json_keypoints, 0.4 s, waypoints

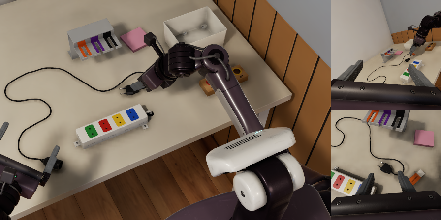R 682 22 89, 50 36 -79, 59 -81 0, 57. L 456 335 236, 87 -48 -7, -46 -78 -42, 110. Camera -238 243 1203, 57 -18 -80, -28 -96 2
{"right": {"points": [622.4, -21.4, 184.1, 659.4, 52.9, 89.2, 704.7, -9.5, 89.4]}, "left": {"points": [351.5, 392.8, 244.2, 426.4, 284.4, 208.4, 486.5, 385.8, 263.1]}}

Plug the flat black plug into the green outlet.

{"right": {"points": [622.6, -21.1, 170.0, 659.6, 53.2, 75.2, 704.9, -9.3, 75.3]}, "left": {"points": [351.8, 392.9, 230.3, 426.7, 284.6, 194.4, 486.8, 385.9, 249.3]}}
